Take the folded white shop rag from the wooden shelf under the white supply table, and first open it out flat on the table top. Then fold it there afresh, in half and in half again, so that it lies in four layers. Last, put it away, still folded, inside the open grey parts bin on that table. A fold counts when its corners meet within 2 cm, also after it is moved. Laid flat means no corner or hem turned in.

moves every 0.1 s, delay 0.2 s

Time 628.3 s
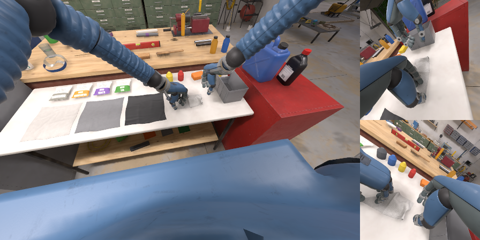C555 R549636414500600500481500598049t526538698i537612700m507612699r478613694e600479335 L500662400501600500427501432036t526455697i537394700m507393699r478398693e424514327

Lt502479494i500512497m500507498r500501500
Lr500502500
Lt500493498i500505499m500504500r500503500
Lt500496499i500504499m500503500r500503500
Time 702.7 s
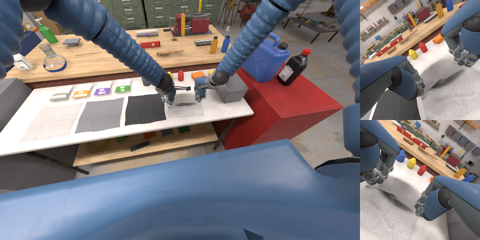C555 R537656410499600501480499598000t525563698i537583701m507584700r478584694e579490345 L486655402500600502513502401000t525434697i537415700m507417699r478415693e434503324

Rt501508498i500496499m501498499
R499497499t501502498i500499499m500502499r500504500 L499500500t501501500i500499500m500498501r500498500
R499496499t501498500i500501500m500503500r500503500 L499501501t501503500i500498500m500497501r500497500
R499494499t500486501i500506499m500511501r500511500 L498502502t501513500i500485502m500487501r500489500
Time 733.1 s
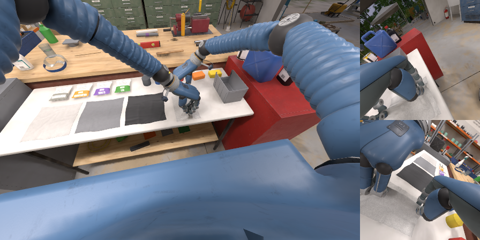C555 R506652426499600500402499480000t527568696i537590699m507586697r478586693e589538356 L517652378501600500402501480000t527432695i536409699m507415697r478415694e426508325

hold
hold
hold
R499497498
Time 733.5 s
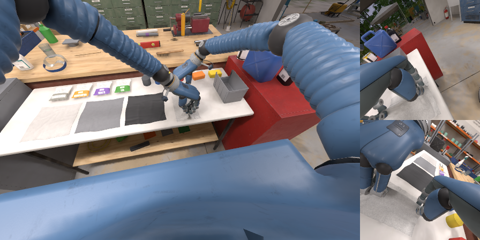C555 R506652426499600500402499480000t527568696i537590699m507586697r478586693e589539356 L517652377501600500402501480000t527432695i536409699m507415697r478415694e426508325

hold
hold
R503492499 L503492500
R507486500 L507486500
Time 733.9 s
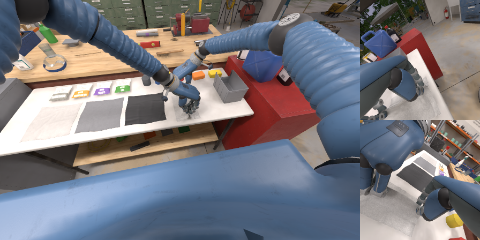C555 R506652426499600500402499480000t527568696i537590699m507586697r478586693e589538356 L517652378501600500402501480000t527432695i536409699m507415697r478415694e426508325

R513476501 L512476502
R517469502 L516470502
R520465503 L520466503
R523465504 L523465504
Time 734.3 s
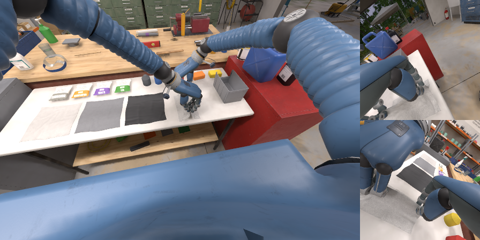C555 R509648427499600500402499480000t527568696i537590699m507586697r478586694e591536356 L519648378501600500402501480000t527432695i536409699m507415697r478415694e428505324

R526468505500500498500 L526469504501500498500
R528472505500500495500 L528472506501500496500
R531478506501500491500 L530479505502500492500
R532483506502500487500 L531483507503500488500
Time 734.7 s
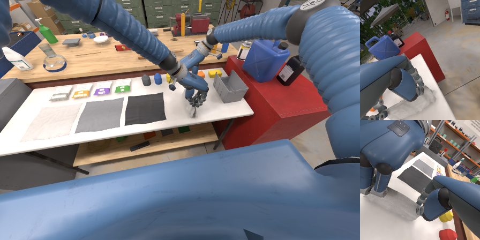C555 R517637429500600501402500480000t527568696i537590699m507586697r478586694e596529354 L527637380502600500402502480000t527432695i536409699m507415697r478415694e434498322

R534488506503500485500 L532488507503501485500
R534491506503501484500 L533493506503501484500
R535493507503501483500 L533495507503501484500
R535495507503501484500 L533496507503500484500e484554514
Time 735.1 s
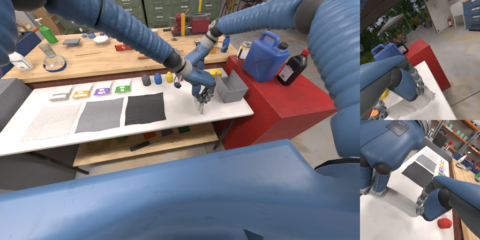C555 R528632431513599503403513480000t527568696i537590699m507586697r478586693e596522353 L539632383514599503403514481000t527432695i536409699m507415697r478415694e431502323

R530495506503501486500 L529496506503500486500e487550511
R524496504502500489500 L523497504503500489500
R514496501
R506497499501500496500 L505498500
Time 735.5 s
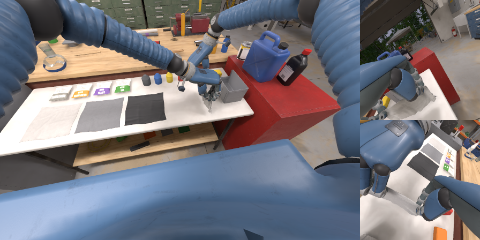C555 R541631434529596506406530482000t527568696i537590699m507586697r478586693e594516352 L551631385529596505406530482000t527432695i536409699m507415697r478415694e426516327

R501498498
hold
L500499498500500498500
hold
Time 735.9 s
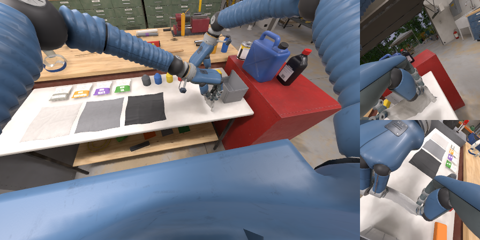C555 R544631435533594507408534483000t527568696i538590699m507586697r478586693e593514352 L553630386533594507407533483000t527432695i536409699m507415697r478415694e423521328

hold
hold
hold
hold
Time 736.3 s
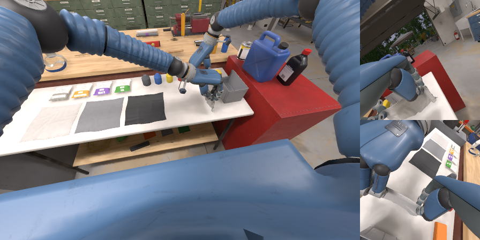C555 R544631435533594507408534483000t527568696i538590699m507586697r478586693e592514352 L553631386534594507408535483000t527432695i536409699m507415697r478415694e422523328

hold
hold
hold
hold
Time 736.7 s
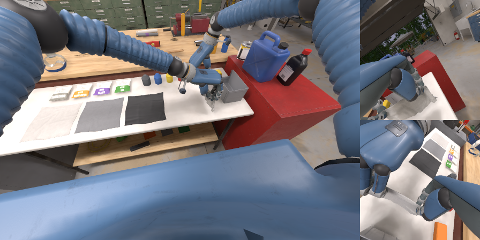C555 R544631435533594507408534483000t527568696i538590699m507586697r478586693e592514352 L553631386534594507408535483000t527432695i536409699m507415697r478415694e422523328

hold
hold
hold
hold
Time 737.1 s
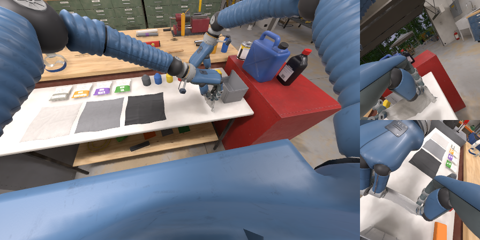C555 R544631435533594507408534483000t527568696i538590699m507586697r478586693e592514352 L553631386534594507408535483000t527432695i536409699m507415697r478415694e422523328

hold
hold
hold
hold
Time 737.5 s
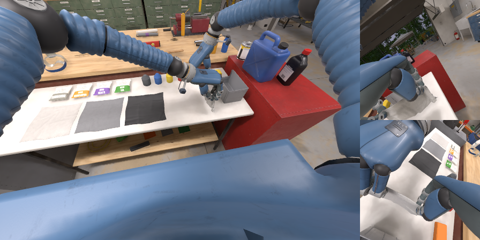C555 R544631435533594507408534483000t527568696i538590699m507586697r478586693e592514352 L553631386534594507408535483000t527432695i536409699m507415697r478415694e422523328

R494502497501500497500 L493502497501500498500
R487507496501500495500 L486507496501500495500
R476514494502500491500 L475515494502500491500
R467518493502500488500 L467519493502500488500
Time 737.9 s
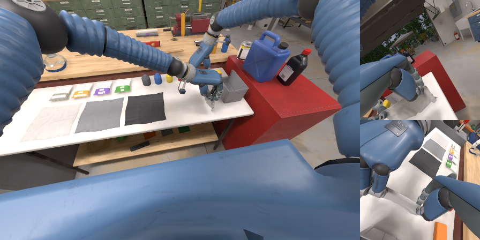C555 R543631435534594507408535483000t527568696i538590699m507586697r478586693e592514352 L553631386535593507408535483000t527432695i536409699m507415697r478415694e421524328

R461518491502500490500 L460520492501499490500
R457516490502500493500 L457518491501500493500
R458515489 L457517490
R458514489 L458516489
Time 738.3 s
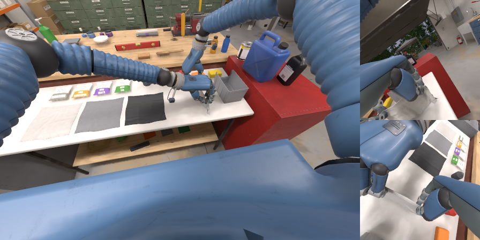C555 R533637433545589508412546484000t527568696i538590699m507586697r478586693e580514354 L543637384544589510412545483000t527432695i536409699m507415697r478415694e405539327

R458516490e468528505 L458518490
R457518490 L458519491499500500500i500515495
R459521490 L459521492
R461522490 L462523491
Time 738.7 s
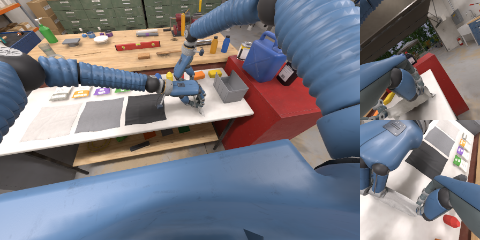C555 R522642431547588509414548484000t527568696i538590699m507586697r478586693e568517355 L531642382546588510413547484000t527432695i536409699m507415697r478415694e391547322

R465522491 L464523492
R467522492 L467523492
R470521493 L471522493
R473520493 L474521494
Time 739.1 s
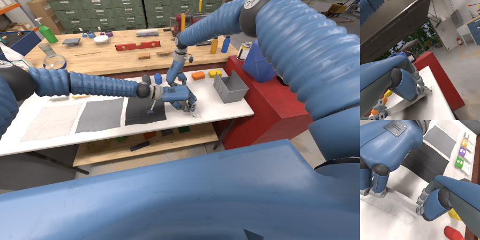C555 R507651428547588508414548484000t527568696i538590699m507586697r478586693e559524355 L517651379547588510414548483000t528432695i537409700m507415697r478415694e382553318

R478518494 L478519495
R482515494 L481516495e497508497
R487509495501499502500t501510496i499490497m501500500r500501500 L486510496t501490496i499511496m501500500r500499500e502501501
R491502497t500497500i499498499m500505501r499506500 L491503497499500502500t500503501i499503499m500494502r500494500e505495504
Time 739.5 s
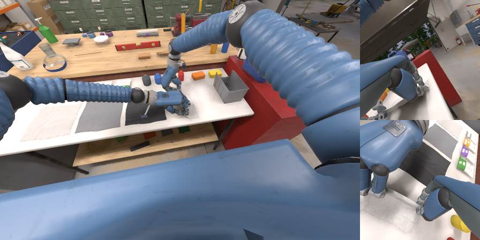C555 R499658426547588508414548484000t527568696i538590699m507586697r478586693e552531355 L509658377547588510414548484000t528432695i537409700m507415697r478415694e376558314

R494498497500500503500t500488502i499504500m500508502r500509500 L494498498499500503500t499512502i500497500m500491502r500490500e506492505
R496497497500500503500t500487503m500507502 L495496498499500504500t499513503i500496500m499491502
R496497497499500503500t500484502i500509501m500508501r500508500 L495497497t499515502i500491501m500492501r500492500
R495496497t500493501i500505501m500504501r500504500 L495497498500500503500t500506501i500495500m500496500r500496500
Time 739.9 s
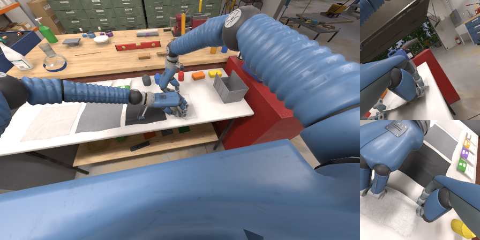C555 R495660426545589509413546484004t526562697i537591699m507592699r478592693e549534355 L505660377546589509413546483004t527439697i537409699m507408699r478408694e375557313

R494496497500500503500t500494500i500507500m500506500r500507500 L494497498500500503500t500506500i500494500m500494500r500494500
R494496497500500503500t500498500i500503500r500504500 L495496498t500502500i500498500m500497500r500497500
R495496497t500494500i500506500m500507500r500507500 L495496498499500503500t500506500i500494500m500494500r500493500
R496495497499500503500 L495495497499500503500r500495500
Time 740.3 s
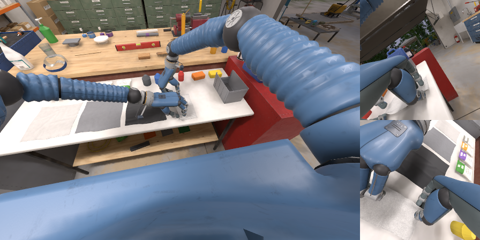C555 R493659425542590508411543483022t526551698i537599700m507599700r478600693e550534355 L503660376543590509412543483022t526449698i537401700m507401699r478401694e375554314

R496491497499500505500m500503500r500503500 L495491498499501506500
R496486497498500508500 L495486497498501508500
R498478496498501513500 L493478498497500513500
R502473496498502516500t500498500i500502500m500502500r500502500 L489473497497499516500t500502500i500499500m500498500r500499500
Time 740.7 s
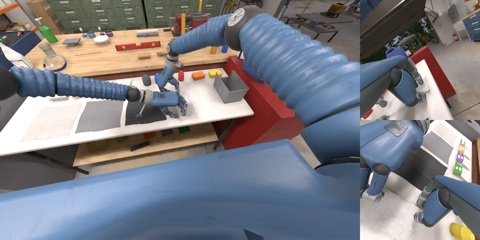C555 R491658425539592508410539483032t526546698i537604700m507604700r478605693e552534355 L501658376539592508410540483032t526454698i537396700m507396699r478395694e375549314

R506472494499508516500 L483471498497496516500
R511475494500515514500t500497500i500503500m500503500r500503500 L478472497497494513500t500502500i500498500m500498500r500498500
R514479492500520511500t500497500i500503500m500503500r500503500 L474475497496492511500
R517481491500522510500t500496500i500503500m500503500r500503500 L471476497496491510500t500502500i500498500m500498500r500498500
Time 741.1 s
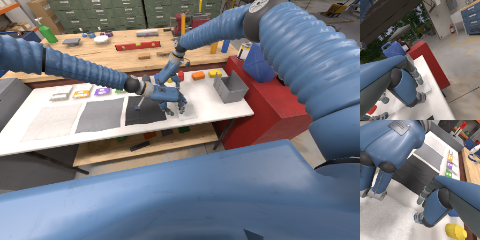C555 R490651423524597505404524487036t526544698i537606700m507606700r478607693e564528356 L496651375524597506405525479035t526456698i537395700m507394699r478394694e381528317

R519481490500522510500t500496500i500503500m500503500r500503500 L470477498496491509500i500498500
R521481490500522510500i500503500m500503500r500503500 L470477498497491509500t501503500i500498500m500498500r500498500
R522483489500522509500t501497500i500504500m500504500r500503500 L470478498497491509500
R521485488500522509500t501497500r500503500 L470480498497491510500i500498500m500498500r500498500
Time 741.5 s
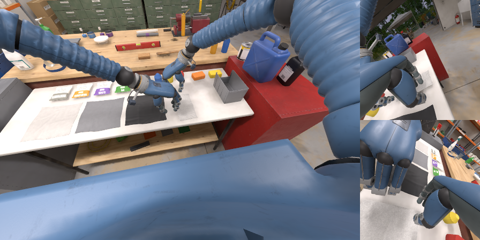C555 R495645421513599502401512512044t526540698i537609700m507610700r478611694e580517355 L486643374513599504406514468038t526457698i537393700m507393699r478392694e384509315

R519489487500522508500t500496500i500503500m500503500r500503500 L469482499497491509500t500501500m500499500r500499500
R518491487500522506500i500503500m500503500r500503500 L468483499497490507500i500499500
R516494488500522504500t500498500i500502500m500502500 L468485500498489505500
R513495488499522501500t500498500i500502500m500502500r500502500 L468487500499488503500
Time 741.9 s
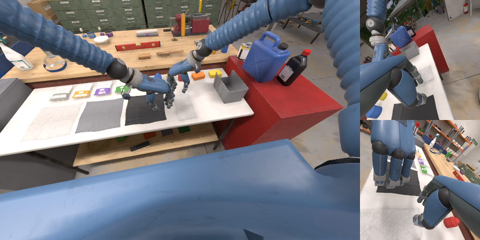C555 R501641418502600501407501537051t526536698i537613700m507614700r478614694e593507351 L475637374504600502409504458042t527459698i537391700m507391700r478390694e388494310

R512496488499522499500r500501500 L469489500499488502500
R512497489499523498500t500498500r500501500 L468490500499487501500
R513498489500523498500i500501500 L469490501500487500500
R513500489500523498500t500498500i500501500m500501500r500501500 L468492501500487500500
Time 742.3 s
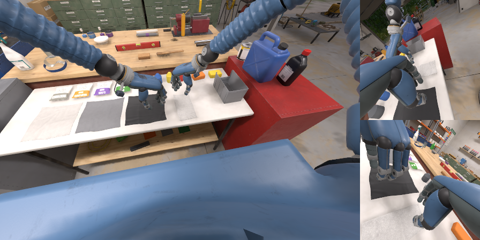C555 R505640414498600501420498560056t526534698i537616700m507616700r478617694e591495346 L464633375501600501416501446043t527459698i537391700m507391700r478390694e387486305

R513501488500523498500r500501500 L468492501500488500500
R513502488499523498500i500501500m500502500r500502500 L468492501500488501500
R514502488499523498500i500501500 L468492501499487501500
R513502488499523498500t500499500i500502500 L469492501500487501500
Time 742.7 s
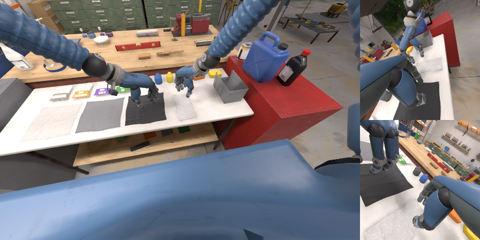C555 R510640411498600501440498580058t526533698i537617700m507617700r478618694e577484342 L454631375501600501425501434043t527459698i537391700m507391700r478390694e382483300

R513502488500523498500m500501500r500501500 L469492502500487501500
R512502488500523498500t500498500 L470492502500488501500
R511502489500519498500 L474493501500489501500
R509501492499515498500e455501488 L480495501499492501500
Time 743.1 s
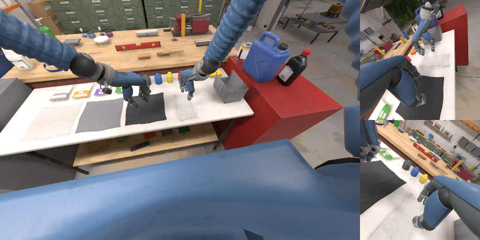C555 R515641407498600501465499594061t526532698i537619700m507618700r478619694e561478338 L443628376501600501436501423043t527459698i537391700m507391700r478390694e378480295

R505501494499509499500e468503493 L488496500500495501500
Re479505497
hold
hold
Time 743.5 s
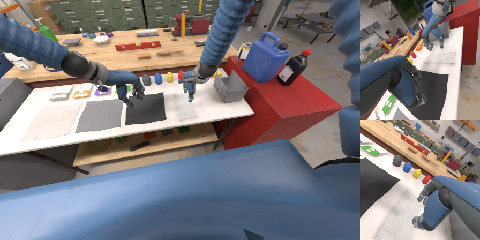C555 R518641405499600501481499598062t526531698i537619700m507619700r478619694e548475333 L437627377501600501443501418043t527459698i537391700m507391700r478390694e377477293

hold
hold
hold
hold
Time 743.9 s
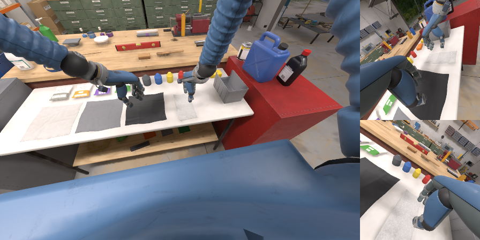C555 R518642405500600500481500598062t526531698i537619700m507619700r478619694e546475332 L437627377500600501444501417043t527459698i537391700m507391700r478390694e377477292

R502499499 L502498499
L503498500
hold
hold
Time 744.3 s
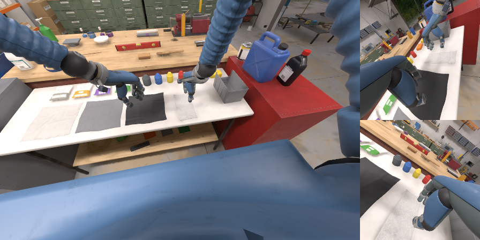C555 R518642405500600500481500598062t526531698i537619700m507619700r478619694e545475332 L437627377500600501444500417043t527459698i537391700m507391700r478390694e377477292

hold
hold
R497507498
R493516497500499500500
